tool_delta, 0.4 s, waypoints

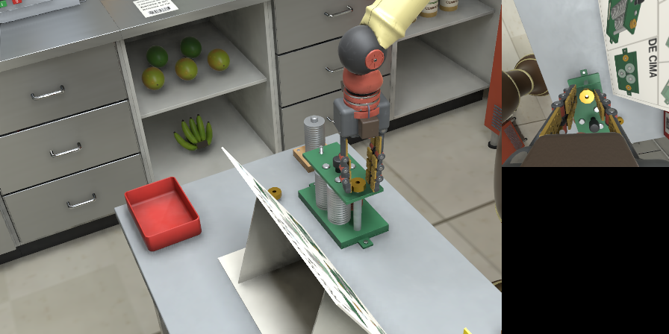R 138 821 1024, -1 100 0, -97 -1 -22, 38. Base. Camera 968, -5 60 80, 100 9 0

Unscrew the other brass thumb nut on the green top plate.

R500500500500499542482
